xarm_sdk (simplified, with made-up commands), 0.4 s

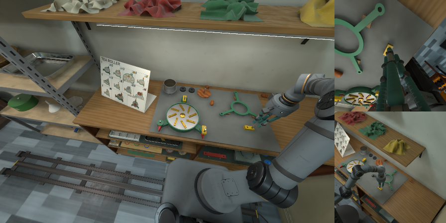R 448 -295 93, 0 0 -100, -34 -94 0, 23. Base. Camera 12 182 676, 58 11 -81, 18 -98 0
arm.set_servo_cartesian([447.9, -295.5, 92.5, -179.8, -0.1, -19.6])
arm.set_gripper_position(151)
base.move(0.0, 0.0, 0.0)

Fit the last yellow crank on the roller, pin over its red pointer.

arm.set_servo_cartesian([448.4, -295.7, 89.4, -179.8, -0.1, -19.1])
base.move(0.0, 0.1, 0.0)
